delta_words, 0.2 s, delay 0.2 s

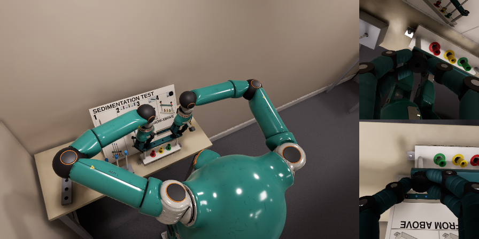R 128 884 599, 0 100 0, -82 0 -57, 17, tips 0 -17 145, 12 17 146, -12 17 146. L -32 883 508, 0 100 0, 58 0 82, 17, tips 0 17 145, 12 -17 146, -12 -16 146. Base. Camera 1888, 11 79 60, 99 -14 0

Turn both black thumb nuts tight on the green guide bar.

R up 1 near 3 cw 56 close 15t500510496i500493497m500492497 L right 2 near 2 cw 56 close 15t500491496i500509497m500508497 B500500500
